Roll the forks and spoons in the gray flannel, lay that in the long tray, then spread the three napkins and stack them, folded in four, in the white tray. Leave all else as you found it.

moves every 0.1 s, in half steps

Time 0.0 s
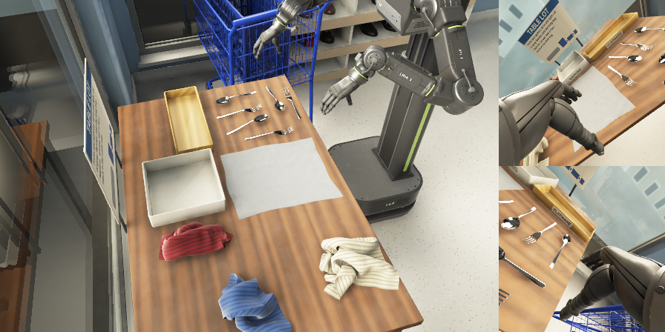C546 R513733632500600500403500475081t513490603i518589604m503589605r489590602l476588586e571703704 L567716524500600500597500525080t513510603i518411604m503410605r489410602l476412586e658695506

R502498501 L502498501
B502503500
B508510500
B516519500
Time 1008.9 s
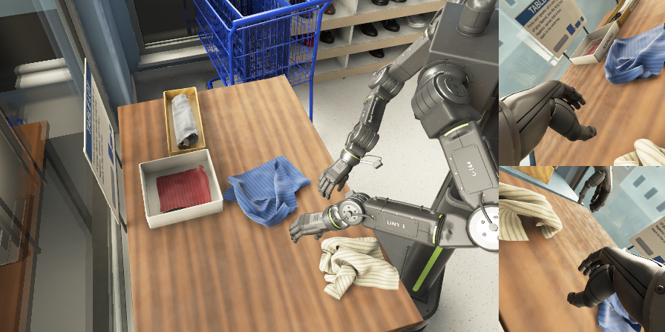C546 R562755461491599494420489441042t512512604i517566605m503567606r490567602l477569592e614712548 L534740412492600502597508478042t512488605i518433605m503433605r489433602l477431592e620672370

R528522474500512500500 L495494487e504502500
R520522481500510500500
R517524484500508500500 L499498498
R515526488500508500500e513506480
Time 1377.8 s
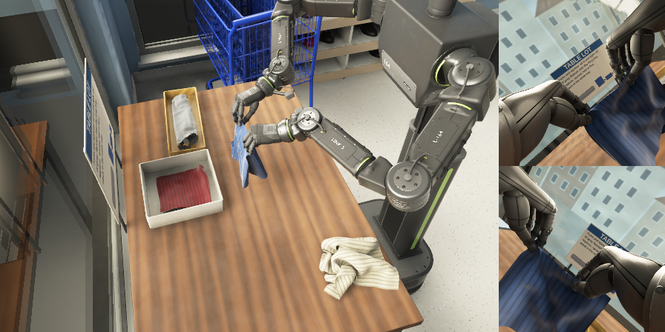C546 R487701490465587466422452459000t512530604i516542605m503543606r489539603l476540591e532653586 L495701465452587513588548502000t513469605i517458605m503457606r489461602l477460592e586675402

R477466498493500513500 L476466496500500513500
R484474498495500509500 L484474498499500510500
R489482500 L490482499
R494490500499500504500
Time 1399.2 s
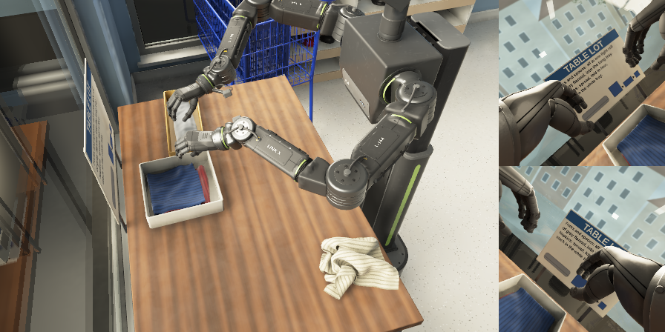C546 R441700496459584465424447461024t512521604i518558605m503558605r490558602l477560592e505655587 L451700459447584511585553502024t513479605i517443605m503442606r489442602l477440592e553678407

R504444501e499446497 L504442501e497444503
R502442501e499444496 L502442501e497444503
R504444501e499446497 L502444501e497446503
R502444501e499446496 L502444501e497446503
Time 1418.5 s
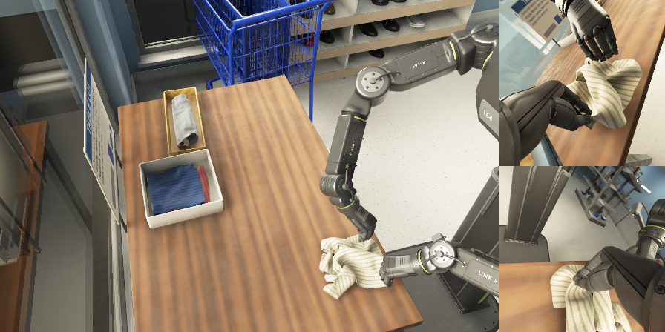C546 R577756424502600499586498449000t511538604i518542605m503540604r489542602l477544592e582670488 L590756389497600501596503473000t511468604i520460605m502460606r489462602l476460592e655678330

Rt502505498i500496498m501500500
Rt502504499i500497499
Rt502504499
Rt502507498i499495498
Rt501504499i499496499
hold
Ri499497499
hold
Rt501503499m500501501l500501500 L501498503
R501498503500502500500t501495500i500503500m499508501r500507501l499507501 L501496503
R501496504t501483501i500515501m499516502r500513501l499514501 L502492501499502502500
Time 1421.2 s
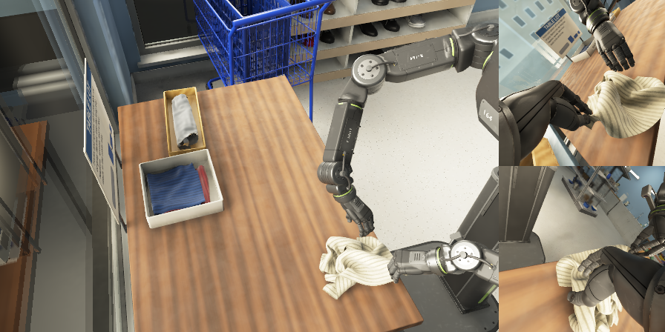C546 R574751428502600499577498436039t513513604i518565606m503565605r489566602l477568591e580665496 L589737382484599506593517469000t511468604i520460605m502460606r489462602l476460592e665667323

R497492508500508500500 L501468490502502507500
R496490507500508500500 L501468492502502507500
R497490509500508500500 L501468492502502507500
R495490509498508499500 L501468490502502507500
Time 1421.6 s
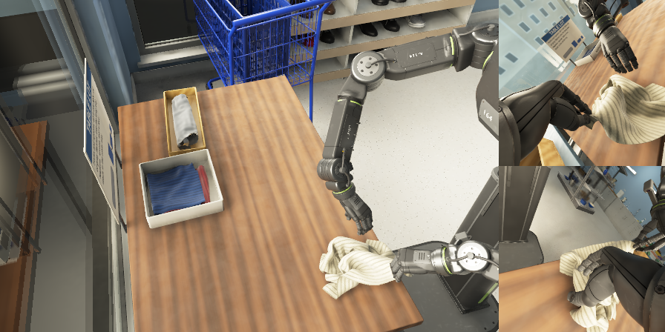C546 R573750429501600499574498433039t513513604i518565606m503565605r489566602l477568591e580664498 L589732381480598507592521468000t511468604i520460605m502460606r489462602l476460592e668665321

R497490509498508499500 L501468490502504507500
R496490507 L501468490
R497492508500506500500 L501470492503502505500
R497494508500506500500 L502474494503502505500
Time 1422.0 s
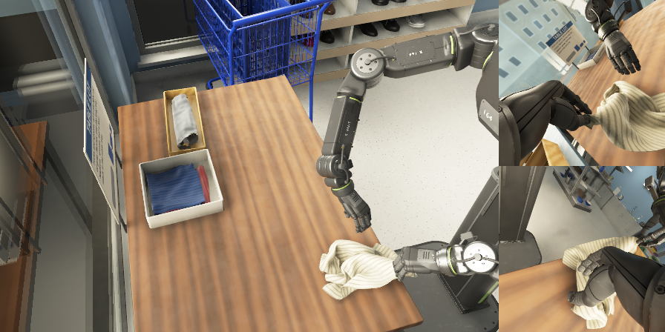C546 R572749430502600498571498430039t513513604i518565606m503565605r489566602l477568591e580663500 L588727379477597508591524467000t511468605i520460605m502460606r489462602l476460592e671662320

R498494506 L501480496
L501486498
L503492499
R501498503 L502496501
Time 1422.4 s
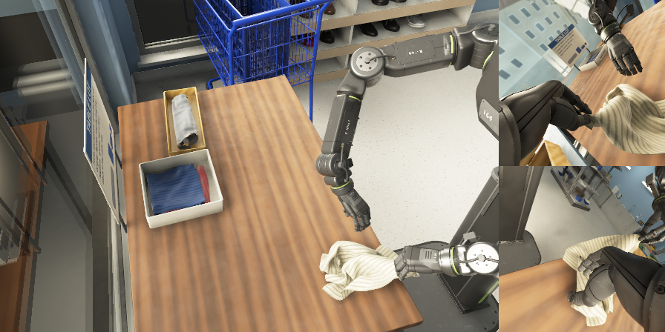C546 R572748431502600498570498429039t513513604i518565606m503565605r489566602l477568591e580663501 L588724378476597509590526466000t511468605i520460605m502460606r489462602l476460592e672660320

hold
L501498503499500502500
hold
hold
hold
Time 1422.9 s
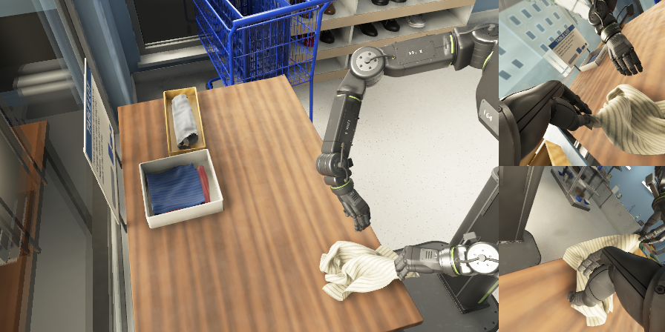C546 R572748431502600498570498429039t513513604i518565606m503565605r489566602l477568591e580663501 L588724378475596509590526466000t511468604i520460605m502460606r489462602l476460592e673660320

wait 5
R503498503500502500500 L499498502
R504498501500506500500 L496496501
R504498501500510500500 L488492498501500503500
R504496499500512500500 L480490496
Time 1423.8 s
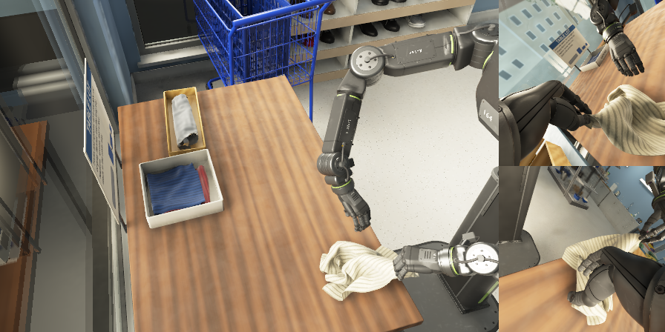C546 R572748431502600499568498426039t513513604i518565606m503565605r489566602l477568591e580662501 L587724378475596510590527466000t511468604i520460605m502460606r489462602l476460592e672660320

R506496500500516500500 L473486491503500505500
R506494500500518500500 L470486490503500505500
R506494500500522500500 L468484489502500507500
R506494500500522500500 L465484491500500506500
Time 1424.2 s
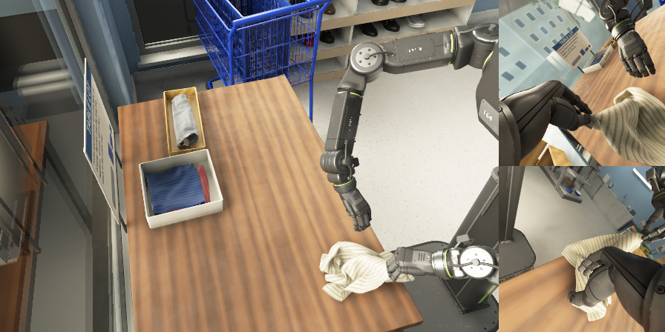C546 R573747430502600499559498420039t513513604i518565606m503565605r489566602l477568591e579661503 L582722376472595511589530467000t511468604i520460605m502460606r489462602l476460592e670660320

R507494498500522500500 L465482491502500507500
R506494500500520500500 L465484491502500507500
R506494500500520500500 L466482489
R508494501500522500500 L466484489502500507500
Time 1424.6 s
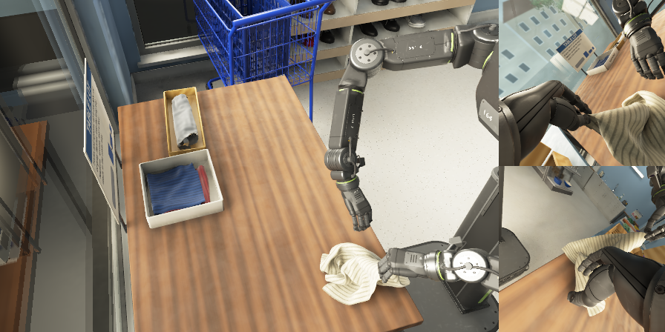C546 R574746430501600499549498413039t513513604i518565606m503565605r489566602l477568591e579658505 L575719374469594512588533467000t511468605i520460605m502460606r489462602l476460592e668660320

R509494499500522500500 L468484489e476490503
R509494499498522499500 L467484491502500507500
R507494498497520501500 L465484491
R507496498499522502500 L465486491500500506500
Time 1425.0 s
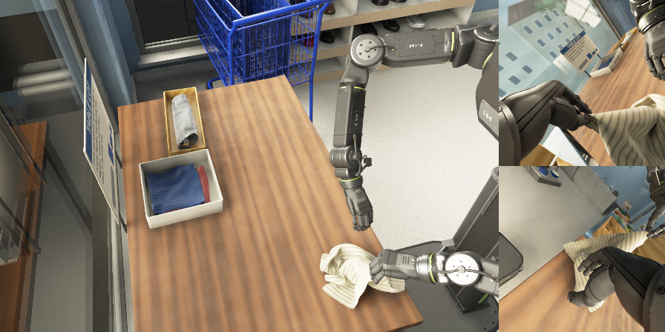C546 R575746429501600498538498407039t513513604i518565606m503565605r489566602l477568591e579656506 L569717372466593513587536467000t511468605i520460605m502460606r489462602l476460592e664658321

R508496496500522500500 L465490492501498504500
R510498495500522500500 L466494493501498504500
R512498496500522500500 L466496495501500504500
R512498496500522500500 L466498495501500504500
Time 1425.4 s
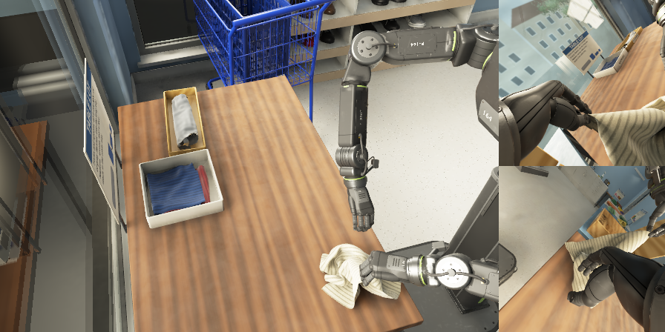C546 R576746428500600498525498403040t513513604i518565606m503565605r489566602l477568591e578652504 L563716371464592513586538467000t511468605i520460605m502460606r489462602l476460592e660659322

R512498496500522500500 L466502495
R513498494500522500500 L465502497501500503500
R513498494500522500500 L465502497
R512498496500522500500 L465502497501500503500
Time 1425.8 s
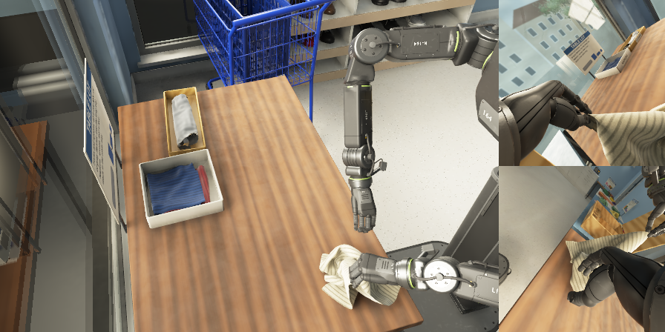C546 R578745427500600498513498401040t513513604i518565606m503565605r489566602l477568591e578647500 L557717370463592514586540468000t511468605i520460605m502460606r489462602l476460592e656659323

R512498496500522500500 L466502495
R510498495500522500500 L465502497
R511498493497522501500e501488473 L465502497499500504500
R510498495499522502500e501496492 L465500497
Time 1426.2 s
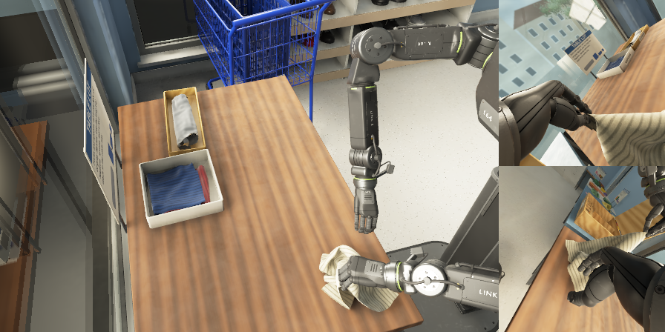C546 R579745426500600497500497400040t513513604i518565606m503565605r489566602l477568591e578642494 L551717369462591515585541468000t511468605i520460605m502460606r489462602l476460592e650658325

R512500496500522500500e500506494 L465500497501500504500
R511502497502522501500e501504492 L465502497
R511500497502520501500 L468500496
R509500499500518500500 L474500496499498502500
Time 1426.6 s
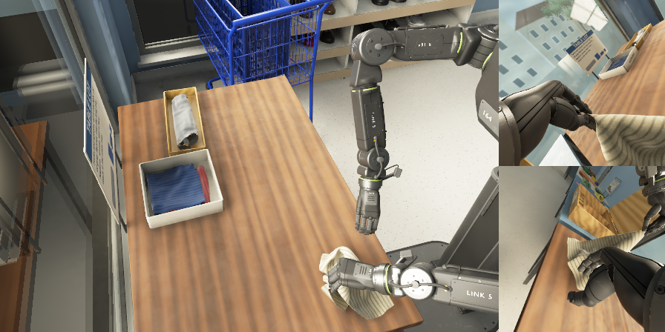C546 R581746425499600498489498401040t513513604i518565606m503565605r489566602l477568591e578642493 L545718368461591515585542468000t511468605i520460605m502460606r489462602l476460592e645658328

R509498499500514500500 L480498498
R507498498500510500500 L487500500
hold
hold
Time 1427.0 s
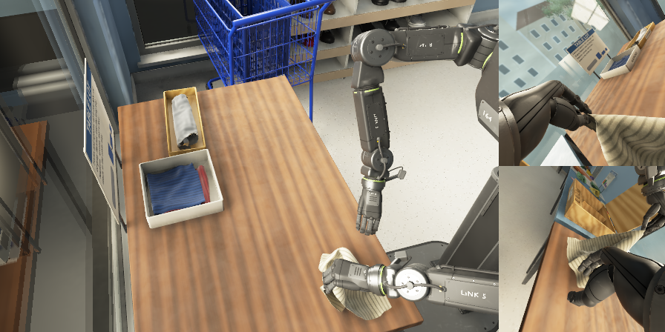C546 R582746424499600498482498402040t513513604i518565606m503565605r489566602l477568591e578642491 L542718367460591515585542468000t511468605i520460605m502460606r489462602l476460592e643658329

hold
L501498503
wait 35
L500498506 B500502500
L501498511 B500504500
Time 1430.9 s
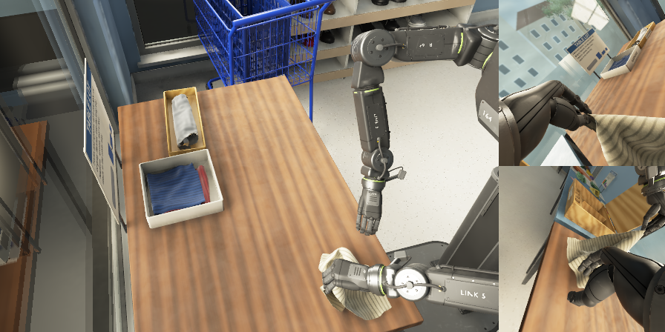C546 R582746424499600498482498402040t513513604i518565606m503565605r489566602l477568591e578642491 L542718367460591514585542468000t511468605i520460605m502460606r489462602l476460592e643658329

L499498515 B500506500
L498500518 B500508500
L496498524 B500510500
L495498528 B500512500
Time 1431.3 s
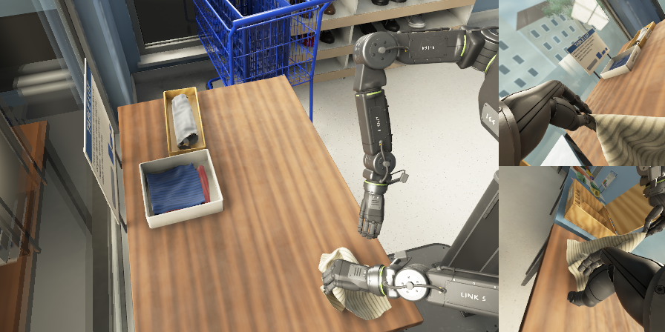C546 R583746421499600498482498402040t513513604i518565606m503565605r489566602l477568591e579642488 L542718367460591514585542468000t511468605i520460605m502460606r489462602l476460592e643660327

L494498532 B500513500
L492498535 B500514499
L492498537 B499515499
L493498542 B499517500
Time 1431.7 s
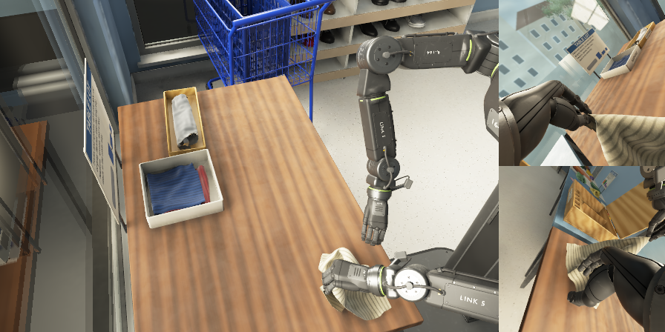C546 R584746415499600498482498402040t513513604i518565606m503565605r489566602l477568591e580642483 L542718367460591515585542468000t511468605i520460605m502460606r489462602l476460592e642662323

L493498542 B500517500
R502498501 L493498542 B500517500
L491500539 B500516500
L491498541 B500516500
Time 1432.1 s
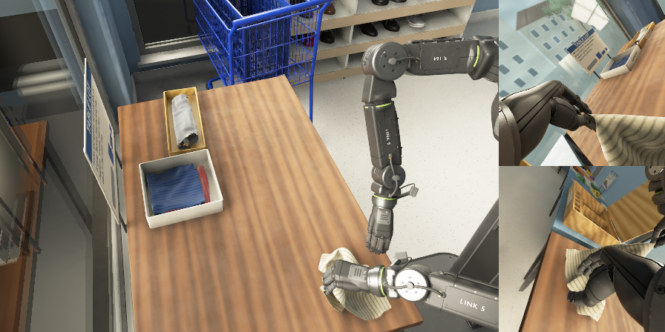C546 R586746408499600498482498402040t513513604i518565606m503565605r489566602l477568591e582642476 L542718367460591515585542468000t511468605i520460605m502460606r489462602l476460592e642665319

L493498540 B500516500
L491498539 B500515500
L493498534 B500513500
L494498530e482504517 B500511500
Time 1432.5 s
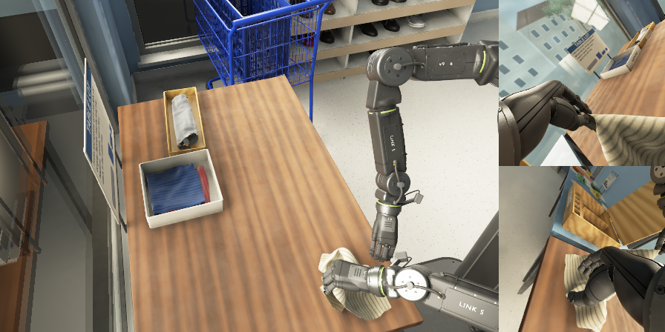C546 R587746402499600498482498402040t513513604i518565606m503565605r489566602l477568591e584642470 L542718367460591515585543468000t511468605i520460605m502460606r489462602l476460592e641667316

L495500528e485500514 B499510500
L496498524 B500508499
L498498520 B500506499
L499498515 B500504500
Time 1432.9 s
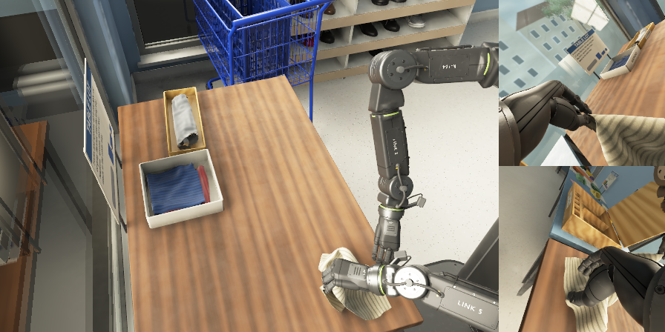C546 R588746400499600498481498402040t513513604i518565606m503565605r489566602l477568591e585642467 L542718368460591515585543468000t511468605i520460605m502460606r489462602l476460592e639667314

hold
hold
hold
hold
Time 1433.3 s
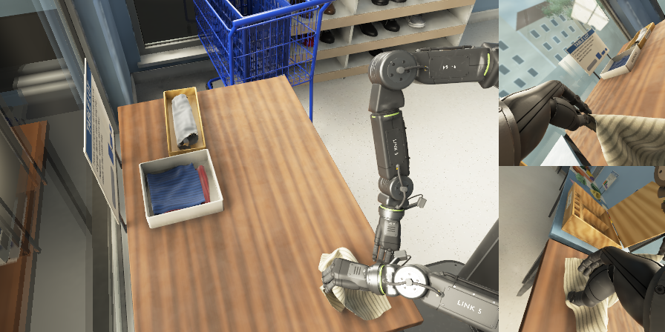C546 R588746400499600498482498402040t513513604i518565606m503565605r489566602l477568591e585642467 L542718368460591515585543468000t511468605i520460605m502460606r489462602l476460592e639668314

hold
hold
R501500498500504500500 L502500501
R502500494500510500500 L502504501500502500500
R499502489500520500500e500512494 L500510500500504500500
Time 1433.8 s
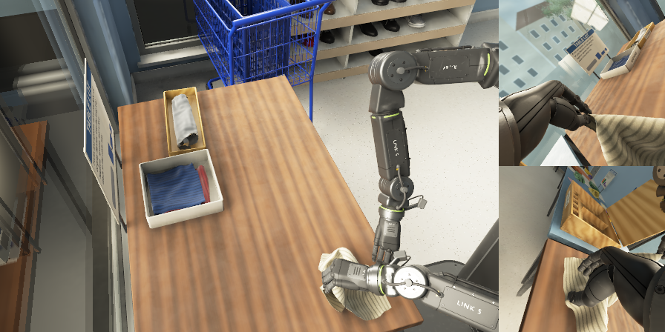C546 R588746399499600498478498402040t513513604i518565606m503565605r489566602l477568591e585642466 L542719368460591515585542468000t511468605i520460605m502460606r489462602l476460592e639668314

R499504483500526500500e500522494 L499514497500506500500
R498506480500532500500e499526496 L497516495500506500500
R499506479500534500500e501530492 L499518496500506500500
R498506480500534500500e501530492 L499518496500506500500
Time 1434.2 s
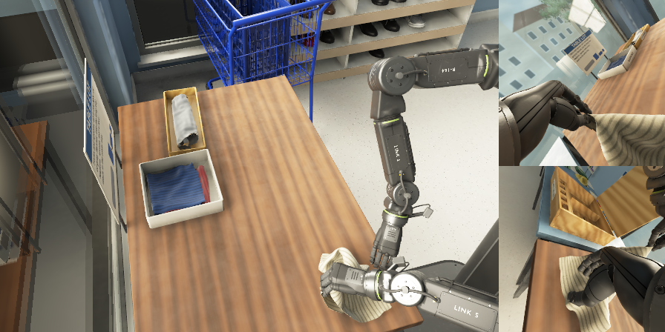C546 R587747396500600499461499408040t513513604i518565606m503565605r489566602l477568591e585645465 L541722367461591516583542465000t511468605i520460605m502460606r489462602l476460592e639668315

R499506479499534502500e502540494 L499518497500508500500
R499506479499534502500e502544501 L499518497500508500500
R498506480499534502500e503548503 L497516497500508500500
R498506480500534500500e504548499 L499520497500506500500
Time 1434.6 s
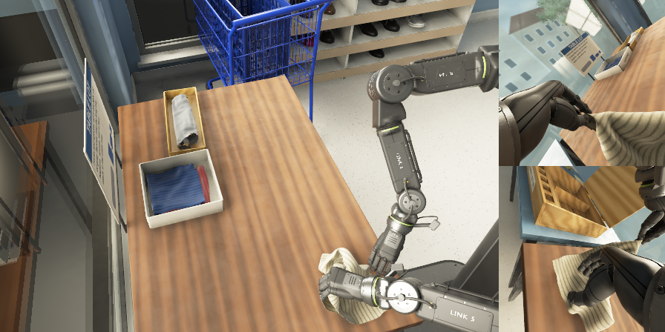C546 R587748392499600499446498416040t513513604i518565606m503565605r489566602l477568591e585652465 L541725366462591518582542461000t511468605i520460605m502460606r489462602l476460592e637667316

R498506480500534500500e506552500 L499518497500506500500
R499506479498534499500e508556501 L499518497500506500500
R498506480497534501500e511558499 L499518496500508500500
R498506480499534502500e513560500 L497518495
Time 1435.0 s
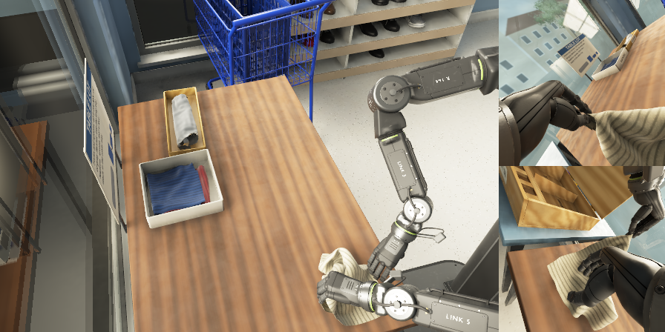C546 R586749388499600499429498430040t513513604i518565606m503565605r489566602l477568591e586660465 L540728365463591520580542458000t511468605i520460605m502460606r489462602l476460592e635666317

R498506480499534502500e515558494 L497518495498506499500
R498506480500534500500e518560489 L499518497498506499500
R499506479500534500500 L499518497500508500500
R499506479500534500500 L499518497500508500500
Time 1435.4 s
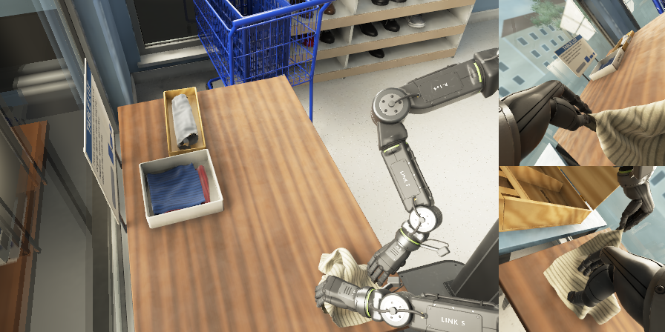C546 R585750384499600500416499445040t513513604i518565606m503565605r489566602l477568591e589670463 L539732365464591521579542455000t511468605i520460605m502460606r489462602l476460592e633665319

R499506479499534502500 L499518497500508500500
R499506479499534502500 L499518497
R498506480499534502500 L499518496500506500500
R498506480499534502500e518522459 L499518497500506500500
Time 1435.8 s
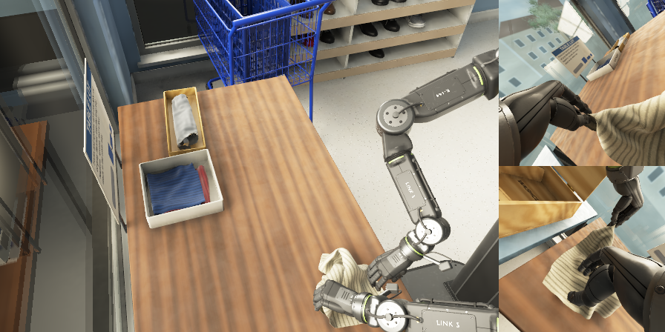C546 R585752381498600500407498463040t513513604i518565606m503565605r489566602l477568591e592674457 L539735364464591523577542452000t511468605i520460605m502460606r489462602l476460592e631665321

R498506480500534500500e515510454 L499518497500508500500
R499506479500534500500e518510453 L499516497498508499500
R499504479500532500500e519508456 L499516497
R499504483499528502500e518512464 L499512497499506502500
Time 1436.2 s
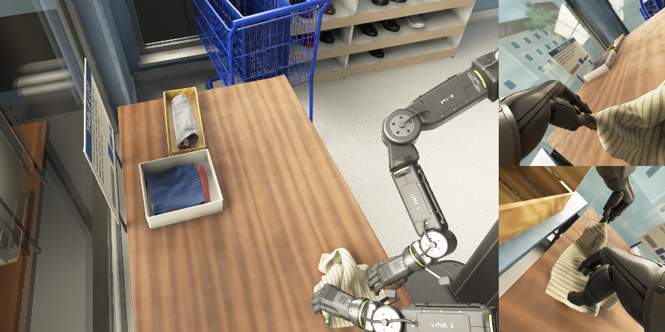C546 R584753377499600500402499482040t513513604i518565606m503565605r489566602l477568591e594677450 L538738363466591524575542449000t511468605i520460605m502460606r489462602l476460592e629666324

R499502489499520502500 L500510500
R499502496499512502500 L502506501
hold
hold
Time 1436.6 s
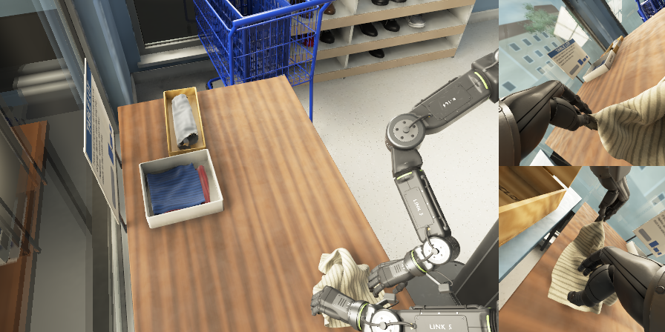C546 R584753376498600500401498489040t513513604i518565606m503565605r489566602l477568591e596678447 L538740363465590525574543448000t511468605i520460605m502460606r489462602l476460592e628667325

R501498503
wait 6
R502502501500498500500
R501510498500492500500
R499520491500484500500
R496530488498478499500e510520501
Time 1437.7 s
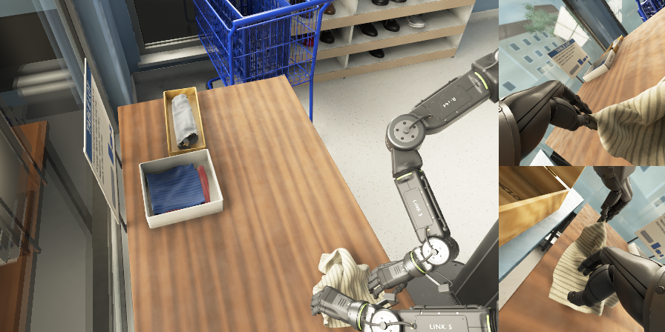C546 R584755375498600500401498485040t513513604i518565606m503565605r489566602l477568591e596678446 L538740363465591525574543448000t511468605i520460605m502460606r489462602l476460592e628667325

R496538486498474499500e513528504
R496542486498474499500e516532503
R497538489500476500500e516530501
R499532491499482502500e516528501
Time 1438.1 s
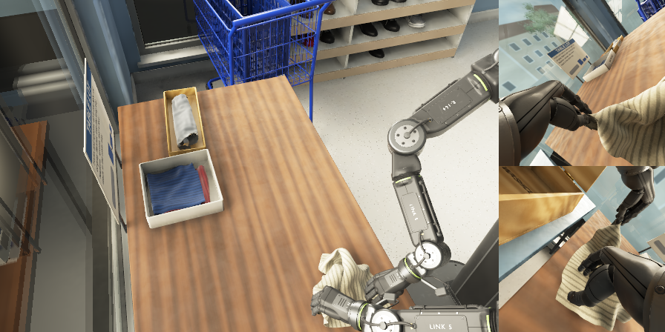C546 R583761372498600500404498471040t513513604i518565606m503565605r489566602l477568591e599683447 L538740363465591525574543448000t511468605i520460605m502460606r489462602l476460592e628667325

R501526496e516526503
R500520500e514524502
R501518503e514524502
R501516503e514522502
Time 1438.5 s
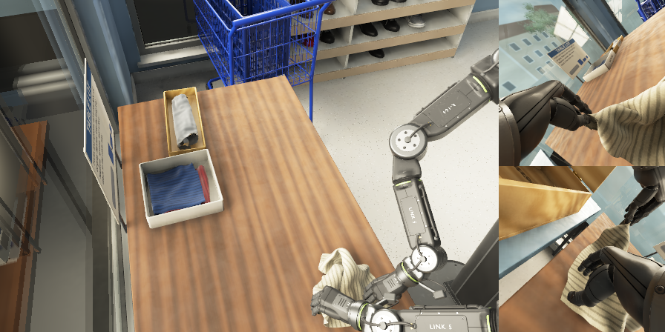C546 R582766371498600500406498467040t513513604i518565606m503565605r489566602l477568591e601687447 L538740363465590525574543448000t511468605i520460605m502460606r489462602l476460592e628667325

R501516503e516522503
R501512503e514520502
R501510503e510516501
R501506503
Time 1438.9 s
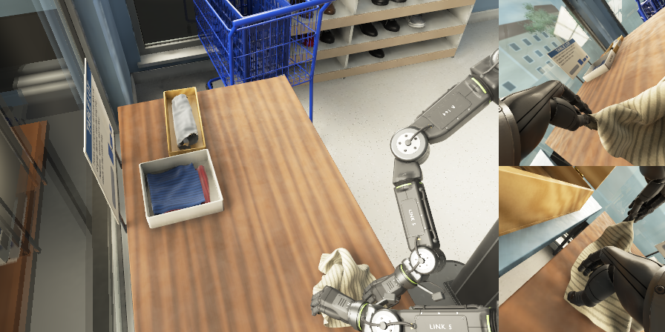C546 R582768371498600499406498467040t512513604i518565606m503565605r489566602l477568591e603690448 L538740363465590525574543448000t511468605i520460605m502460606r489462602l476460592e628667325

hold
hold
R501504503t500502500i500497499m500499500r500498500l500497500
R501504503500500500500t500505500i500494499m500495500r500495500l500494500
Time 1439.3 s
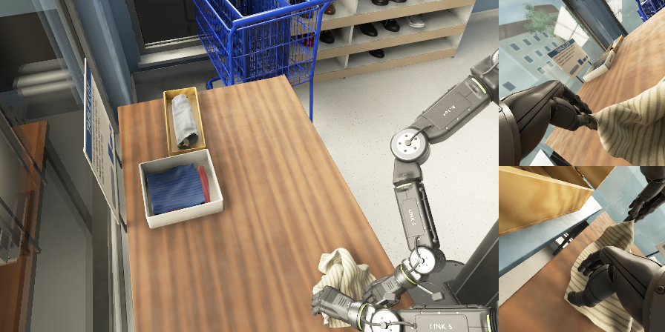C546 R582768371498600499406498467038t512513604i518564605m503565605r489565602l477566591e603691448 L538739363465590525574543448000t511468605i520460605m502460606r489462602l476460592e628667325

Ri500495500l500494500
Ri500496500m500495500r500495500l500494500
Rt501504500i500496500m500496500r500495500l500494500
Rt501504500i500495500m500496500r500495500l500495500
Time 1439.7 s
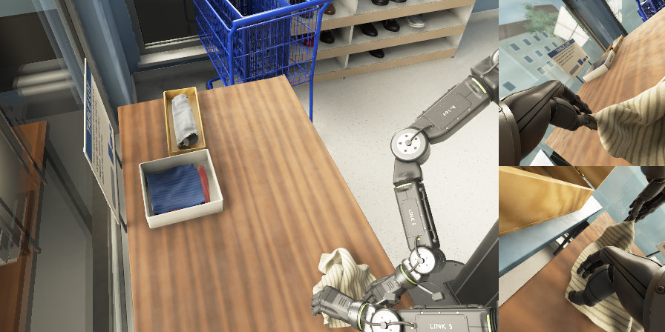C546 R583768371498600499406498467031t512515604i518558605m503559605r489558602l477558591e603691448 L538739363465590525574543448000t511468605i520460605m502460606r489462602l476460592e628667325

Rt501505500m500496500r500495500l500495500
Ri500496500m500496500r500495500l500495500
Rt500505500i500495500m500496500r500495500l500495500
Rt500505500m500496500r500495500l500495500
